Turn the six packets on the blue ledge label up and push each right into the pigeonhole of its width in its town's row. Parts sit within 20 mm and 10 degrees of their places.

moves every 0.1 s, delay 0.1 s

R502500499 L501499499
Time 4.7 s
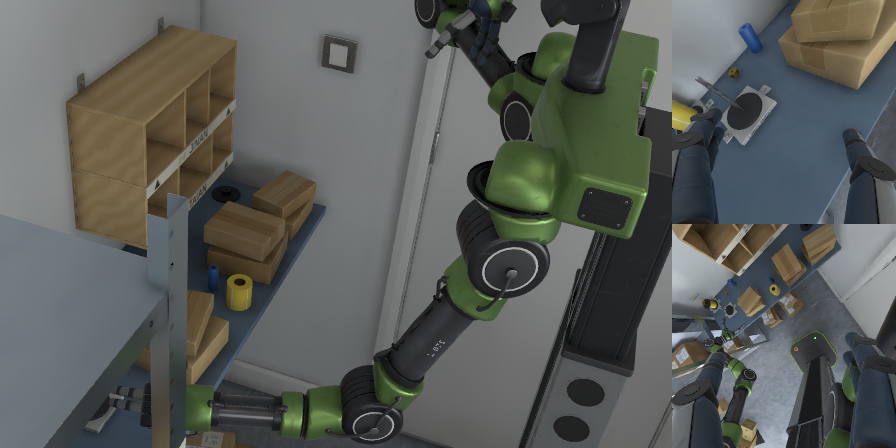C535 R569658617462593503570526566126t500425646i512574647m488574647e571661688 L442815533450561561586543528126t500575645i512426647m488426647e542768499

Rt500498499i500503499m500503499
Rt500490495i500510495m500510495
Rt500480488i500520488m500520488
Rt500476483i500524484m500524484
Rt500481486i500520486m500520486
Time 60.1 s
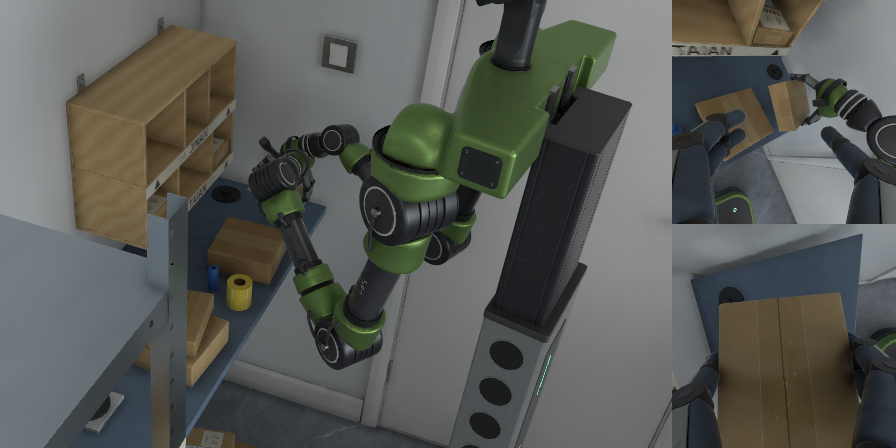C535 R491798708464592515588539472126t500425644i512567646m488570646e588779638 L491761660481565574569455557083t500550645i512450647m488450647e533777549

R493475465485496521500
R494473462485496521500
R494471461485496521500
R495472464486497519500i500459501m500476506
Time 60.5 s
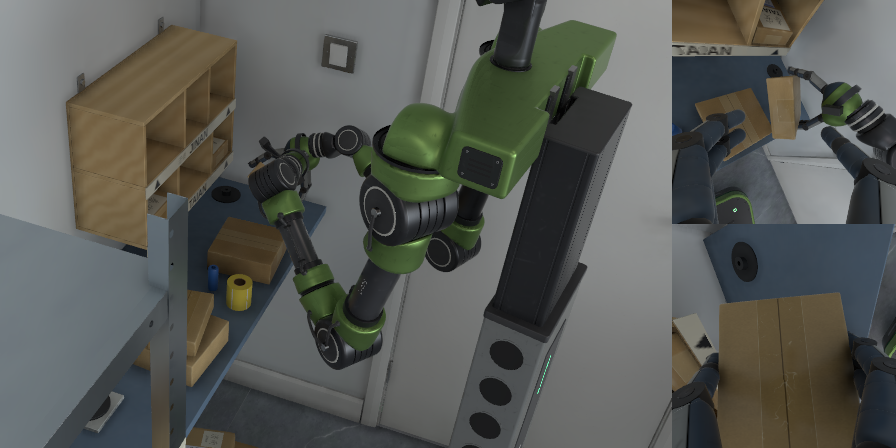C535 R488789696443582499578554468126t500425644i512567646m488570646e593780633 L491761660481565574569455557083t500550645i512450647m488450647e533777549

R497475470488498516500
R498481478492498511500
hold
R500494494498499503500
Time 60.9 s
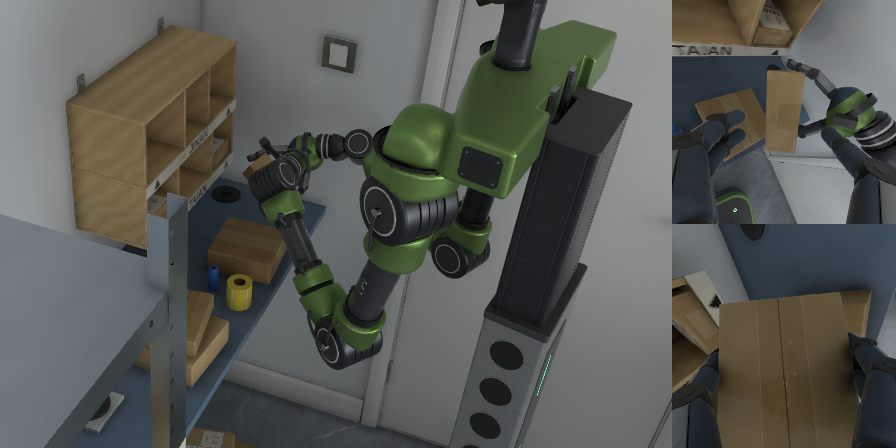C535 R487783688432572490570561464126t500425644i512567646m488570646e596780630 L491761660481565574569455557083t500550645i512450647m488450647e533777549

hold
Rt500535508i500458501
R501499499
Lt500496500i500504500m500504500
L499503503t500488500i500512500m500512500
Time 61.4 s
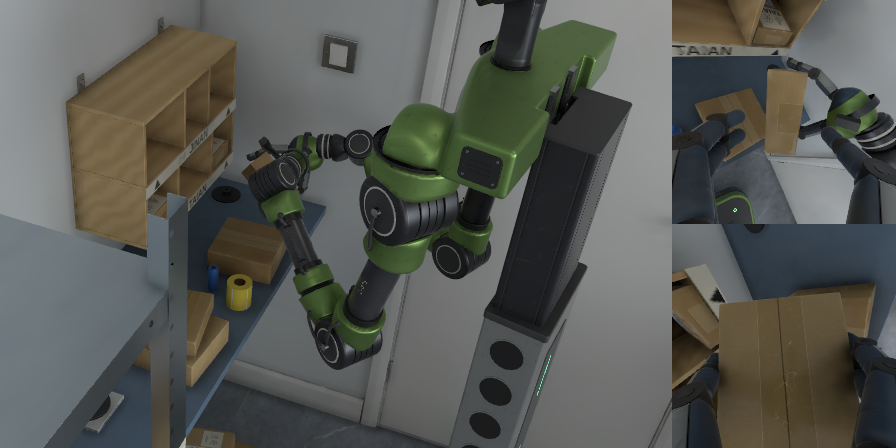C535 R486782688431571489570562463126t500425644i512567646m488570646e597780630 L491761660481565574569455557082t500550645i512451647m488451647e533777549

L497508508501500499500t500488500i500512500m500512500
L494515517t500488500i500512500m500512500
L493521523501501499500t500488500i500512500m500512500
Rt500534508i500457501 L492524526t500488500i500512500m500512500
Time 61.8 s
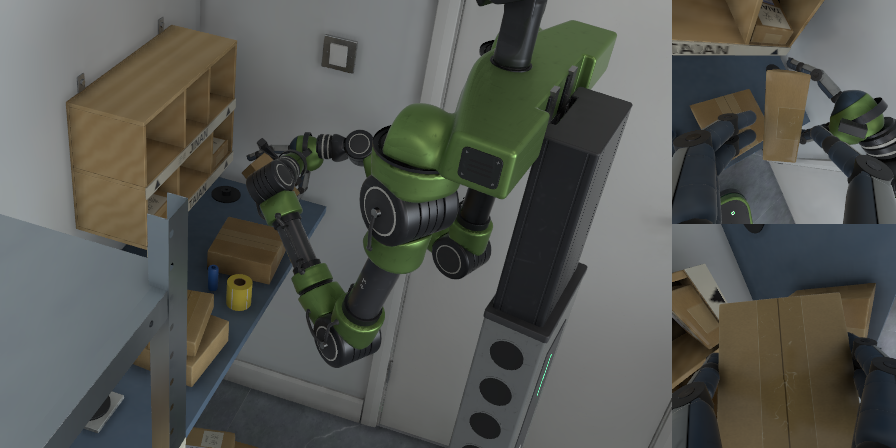C535 R486782687431571489570562463126t500425644i512567646m488570646e597780630 L489765665482564574569454556053t500535646i512465647m488465647e532777551

L493523525t500489500i500512500m500512500
L495517520t500493498i500505499m500505499
L498512513t500481493i500514496m500513496
L499507507t500471488i500522493m500522493
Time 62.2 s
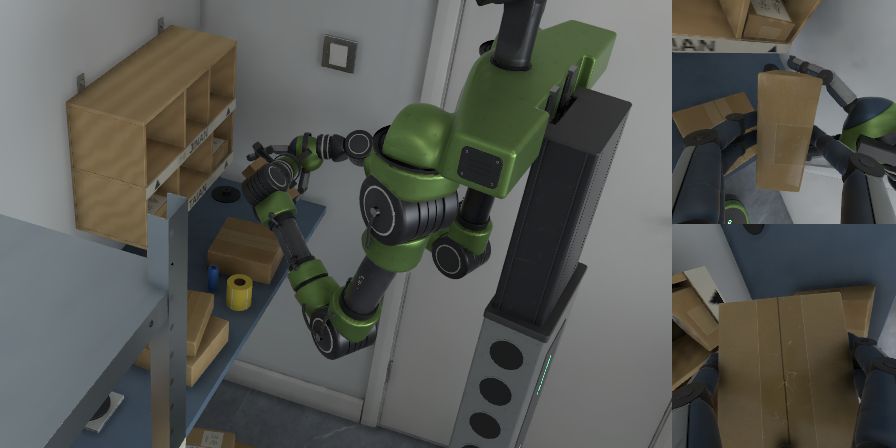C535 R486783688431572490570562463126t500424644i512567646m488570646e597780630 L487771672482564575569454556045t500530645i512468647m488468647e530775554

Lt500472489i500524493m500524493
Li500525493m500525493
Rt500533508i500456501 Lt500475491
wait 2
Rt500516505i500477503m500488503
R502495496t500501500i500501500m500500501
Rt500499500i500502500m500501500
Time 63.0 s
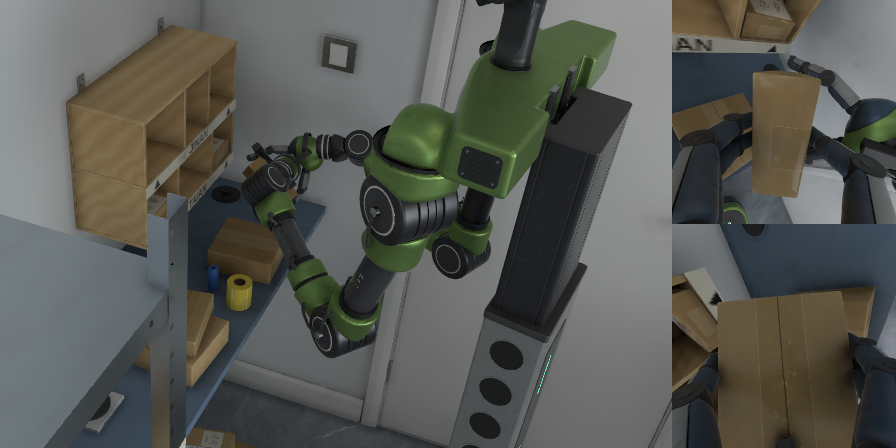C535 R486783688431572490570562463126t500423644i512567646m488570646e596780630 L487772673482564575569454556044t500528644i512468646m488467646e530775554

R504493498t500498500i500503500m500502501
R510490502t500497499i500503500m500502501 L501498498500500501500
R517485507t500493496i500510498m500506498 L500495494499500504500
R523483511502497500500t500487491i500519491m500514491 L498488486497500509500
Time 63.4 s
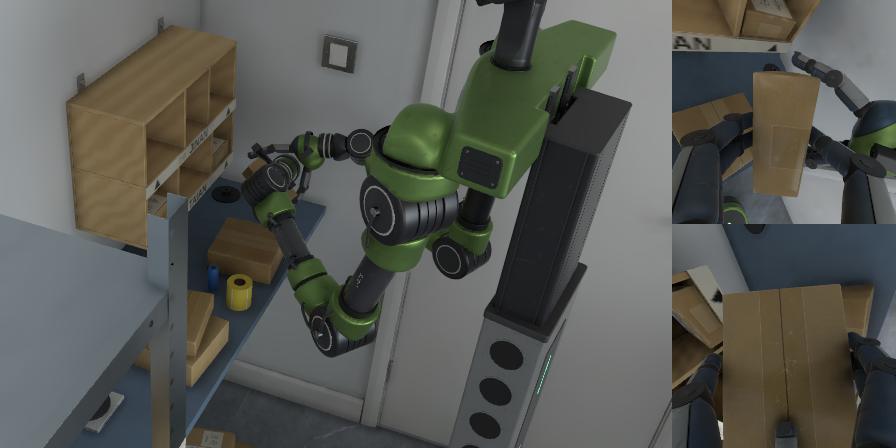C535 R488781688431571489569562463126t500421643i512573645m488576646e597780630 L487773673482564574569455556044t500528644i512468647m488468646e530775554

R526484513505493501500t500480486i500525485m500521486 L496482479495500514500
R523491512508488502500t500483488i500520487m500520487 L496476475493500519500
R518500509511483503500t500491493i500511492 L497474474492501522500
R513509504513481503500 L499471477491501523500
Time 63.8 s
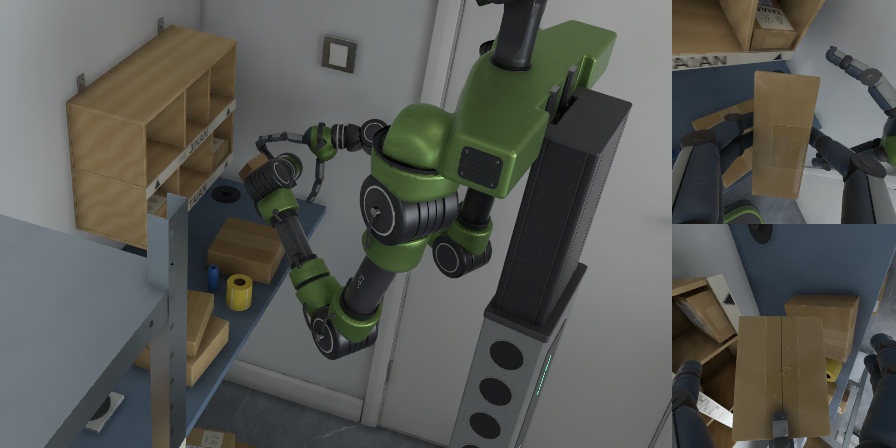C535 R496777692431571488571565473126t500401630i512598632m488596633e596780631 L485767667471565571576470558044t500528644i512468647m488468646e531776553

R511515499514480503500 L501471480491500524500
R509519494515480504500 L504468485490500524500
R508522489516480504500 L508467488490500524500
R507523484516480504500 L510466493491500524500
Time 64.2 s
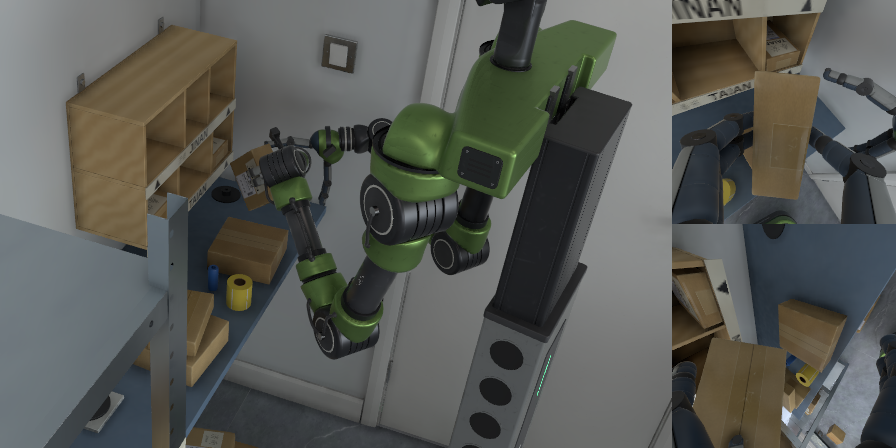C535 R499782692432571484572569500126t500402630i512598631m488599631e596780632 L485758661455562564581497559044t500528644i512468647m488468646e532775555

R506523480516480504500 L513466496491500524500
R504523478516480504500 L515466500491501524500
R503522476517481504500 L516464504490501523500
R502520474517481504500 L517463508490501523500
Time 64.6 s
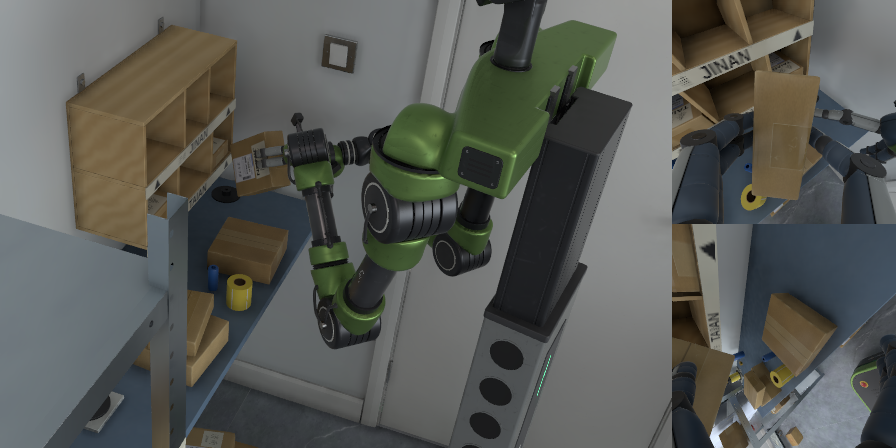C535 R501790686433572482566569529126t500402630i512598631m488599631e597780630 L489747660439553559578525558044t500528644i512468647m488468646e533774562

R501518472517481504500 L519462511490500524500
R500514473517482503500 L521462514490500524500
R499510474516483503500 L522461517490501524500
R498506479513486502500 L523459521491501524500
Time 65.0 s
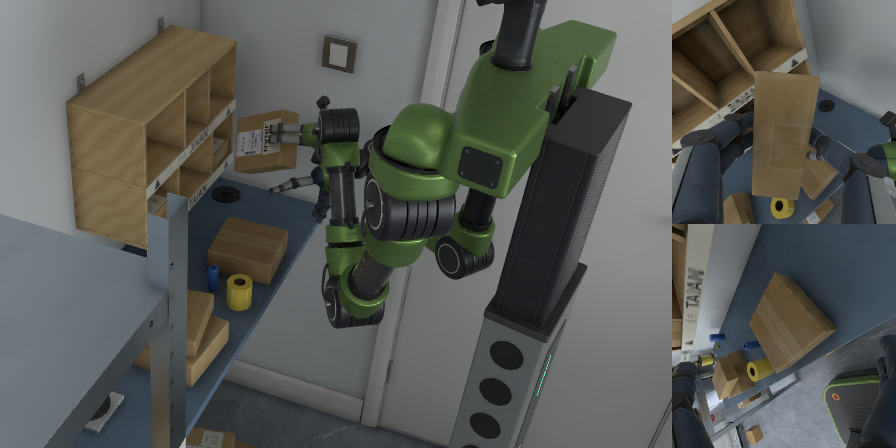C535 R501796678434573483555563555126t500402630i512598631m488599631e599780628 L494735664427541554568551553044t500528644i512468647m488468646e537769573

R498503484509490502500 L523457524491501524500
R499501490506494501500 L523456527491501524500
L524455530490501524500
L524454532490501524500
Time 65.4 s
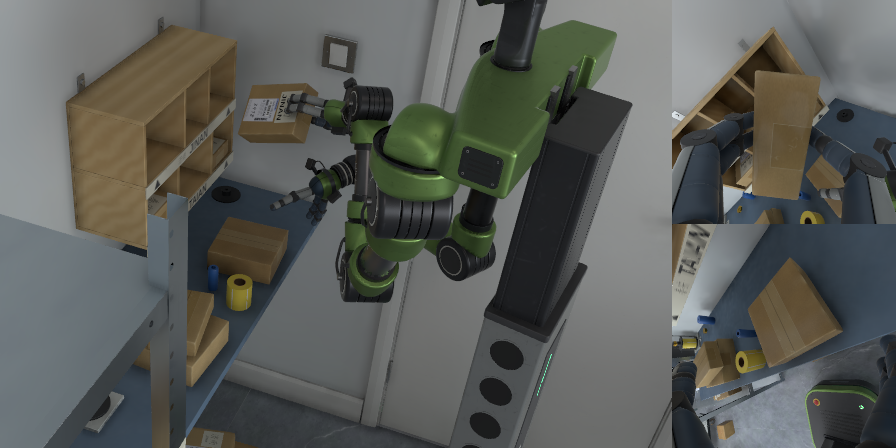C535 R500797673434573483547557567126t500402630i512598631m488599631e599780628 L501722672418526552552573546044t500529644i512468647m488468646e543762585

L525453534490501524500
L525451537491501524500i500525492
L524450539491501524500
L523450541491501524500
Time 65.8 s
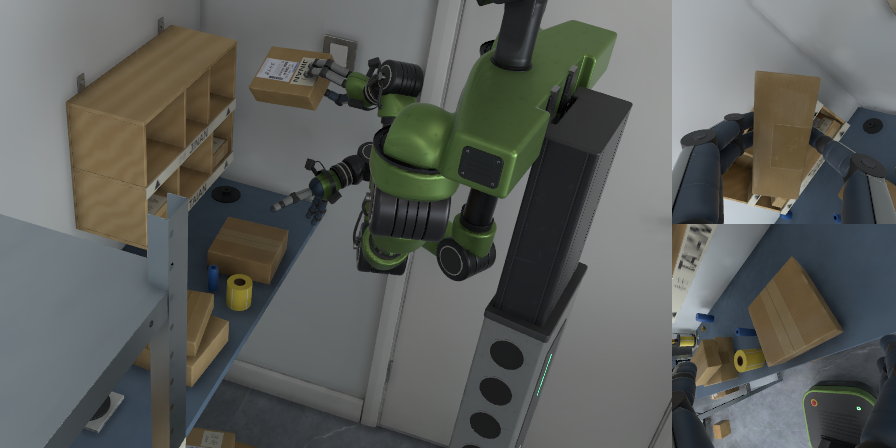C535 R500797673434574483547557567126t500402630i512598631m488599631e599780628 L509706684414508550530588536044t500529644i512468647m488468646e550752597

L521453541490501523500
L514467534490500520500
L505487524491498515500
L492515509491496510500
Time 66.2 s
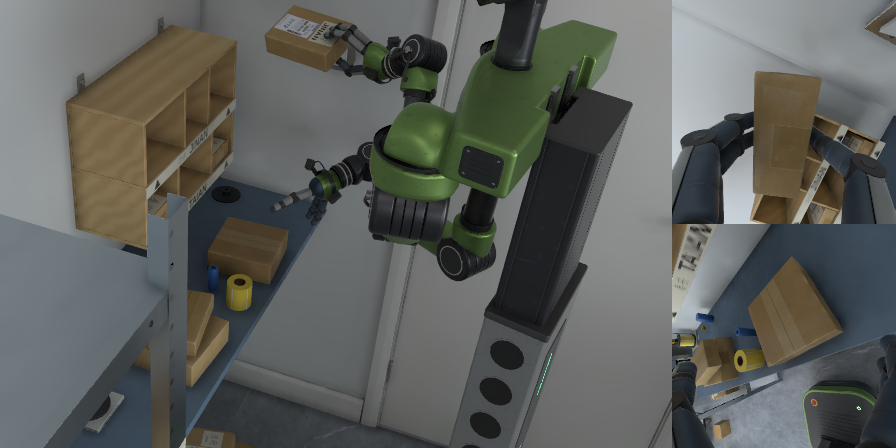C535 R500797673434574483547557567126t500402630i512598631m488599631e599780628 L515693697414493551507596526044t500529644i512468646m488468646e555742606

L481538498491493505500
L474554490491492502500
L471561486492491501500
L470564485492491500500
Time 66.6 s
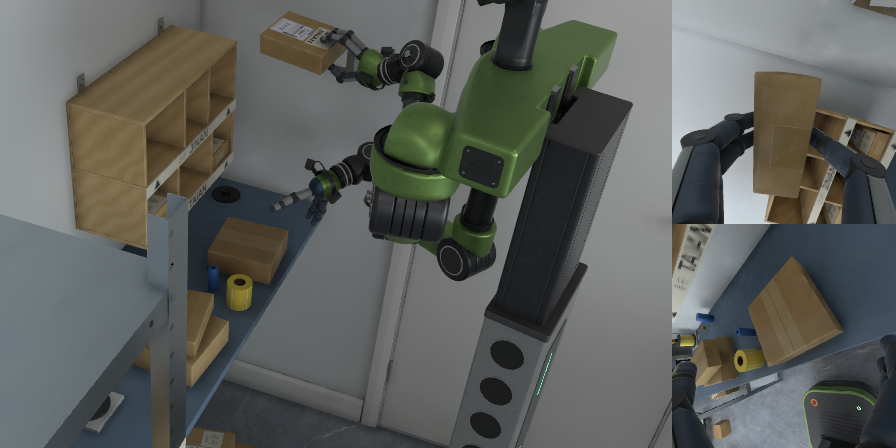C535 R500797673434574483547557567126t500402630i512598631m488599631e599780628 L509705698411493545500599516044t500529644i512468646m488468646e552747602

L471564485491491500500
L471563485491490500500
L472560485492491500500
L477550487493492500500
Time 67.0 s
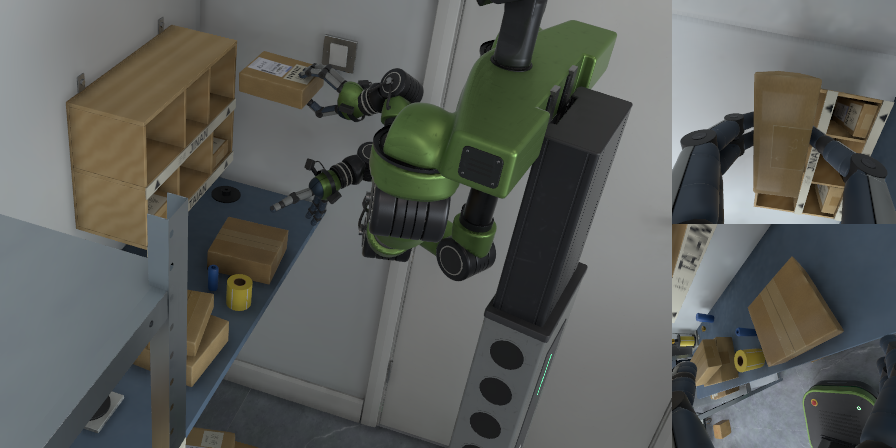C535 R500797673434574483547557567126t500402630i512598631m488599631e599780628 L499726694407497536499600506044t500529644i512468646m488468646e548753596

L483537490495494500500
L490521493
hold
hold
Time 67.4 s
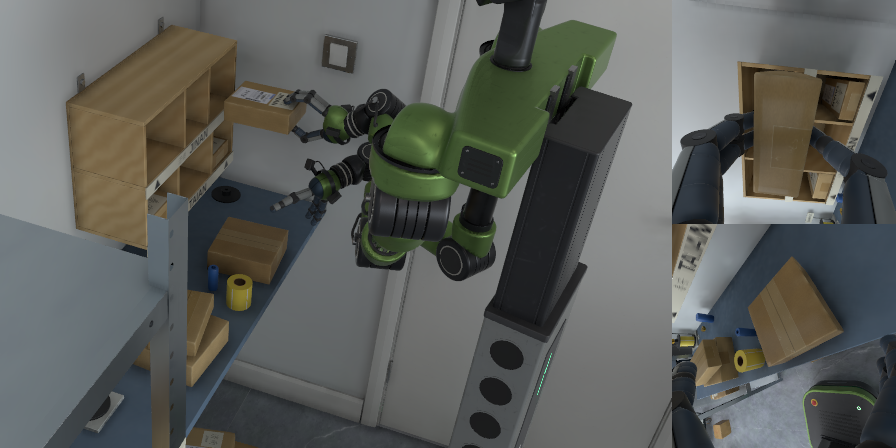C535 R500797673434574483547557567126t500402630i512598631m488599631e599780628 L493738691405499530499600500044t500529644i512468646m488468646e547755594

L500500498
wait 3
L501498498t500475492i500525492
L501497498
hold
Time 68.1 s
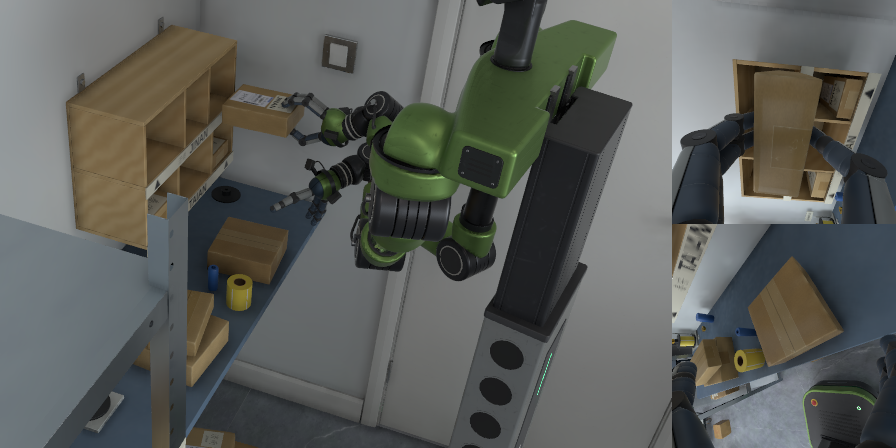C535 R500797673434574483547557567126t500402630i512598631m488599631e599780628 L493739691405499530499600500044t500529644i512469646m488469646e547755594

hold
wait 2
L499498498501500501500
L496497498502500502500
L490497500502500503500
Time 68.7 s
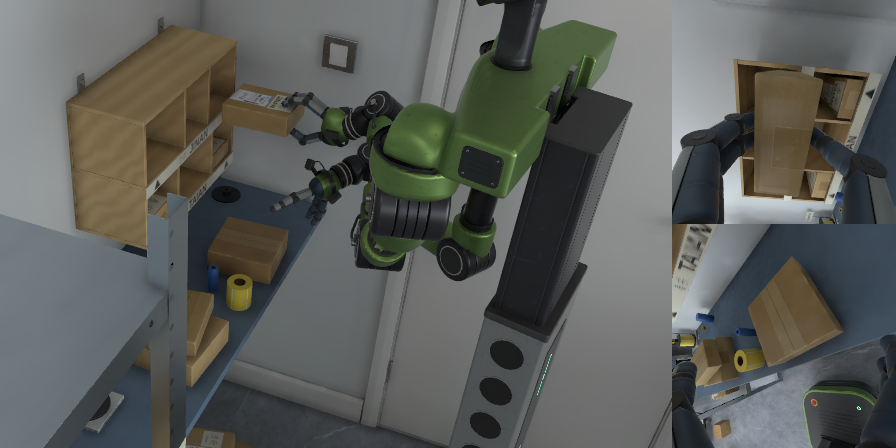C535 R500797673434574483547557567126t500402630i512598631m488599631e599780628 L493739691405498530499600501044t500529644i512469646m488469646e546755594

L482497502502500503500
L471497506
L462498508
L454499511501500501500
